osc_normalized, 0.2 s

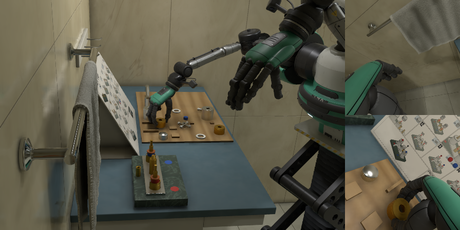R 433 -488 36, -1 0 -100, 100 8 -1, 34, tips 15 23 124, 24 72 125, 7 71 125, -9 41 58, -21 39 53. L 561 206 402, 0 0 -100, -100 0 0, 96, tips 15 12 123, 21 -106 124, 4 -106 125, -13 -107 122, -28 -104 102. Base. Camera 1053 780 669, -43 -81 -39, -89 45 5

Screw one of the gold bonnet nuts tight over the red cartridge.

[0.000, -0.001, 0.165, 0.000, 0.000, 0.000, 0.60, 0.000, -0.009, 0.005, -0.001, 0.006, 0.000, 0.000, 0.000, 0.000, -0.003, 0.005, -0.009, -0.002, 0.007, -0.004, 0.000, 0.000, 0.000, 0.000, 0.000, 0.000, -1.00, 0.000, 0.000, 0.000, 0.000, 0.000, 0.000, 0.000, 0.000, 0.000, 0.000, 0.000, 0.000, 0.000, 0.000, 0.000, 0.000, 0.000, 0.000]
